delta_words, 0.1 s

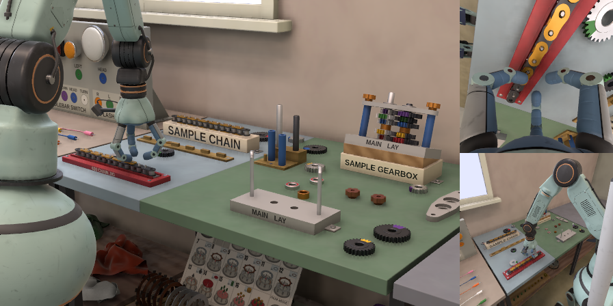R -222 444 1490, 0 100 0, 65 0 76, 32, tips 0 -23 133, 21 12 132, -21 12 132. Base. Camera 480, 0 28 96, 100 1 0

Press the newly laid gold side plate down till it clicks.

R right 1 down 10 away 1 tipaway 0 close 1t500499500i500500500m500500500 B500500500
